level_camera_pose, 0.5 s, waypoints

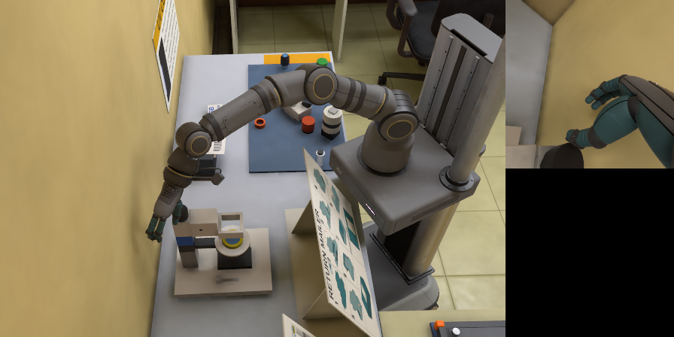R -221 970 647, -15 99 -7, -51 -14 -85, 47, tips 16 12 104, 18 72 105, 4 72 105. Base. Camera 1225, -2 76 64, 100 3 0
R445742412485599493449486415047t500500500i500500500m500500500 B500500500

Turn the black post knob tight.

R443743420485599493449486415054t495493500
